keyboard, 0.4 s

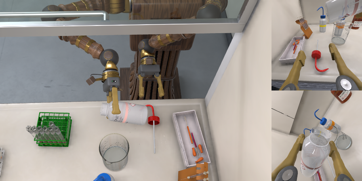R -61 988 472, 9 25 -96, -28 94 22, 70. L 89 1099 615, 9 25 -96, -97 -20 -15, 72. Camera 1227, 2 87 50, 100 -2 0

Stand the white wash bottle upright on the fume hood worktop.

R> a31 f20 w14 k1 q2 j26 x9
